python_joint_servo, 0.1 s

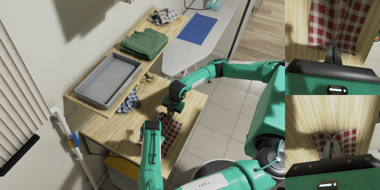R joints 56 19 -67 104 -120 98 -16, 520 10 48, 4 14 -99, -100 0 -4, 7. L joints 90 51 -108 114 84 -65 -27, 523 214 45, 4 -14 -99, -100 0 -4, 3. Torso joints 670. Base. Camera 285 716 1110, 32 -55 -77, -87 -50 -1
right.servo_j([0.983, 0.327, -1.175, 1.813, -2.090, 1.703, -0.272])
right.gripper.move(0.007)
left.servo_j([1.570, 0.891, -1.893, 1.984, 1.459, -1.134, -0.470])
left.gripper.move(0.003)
torso.move(0.670)
base.move(0.000, 0.000, 0.000)

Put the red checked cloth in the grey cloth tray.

right.servo_j([1.002, 0.325, -1.168, 1.827, -2.082, 1.724, -0.259])
right.gripper.move(0.005)
left.servo_j([1.589, 0.899, -1.880, 1.998, 1.472, -1.156, -0.467])
left.gripper.move(0.006)
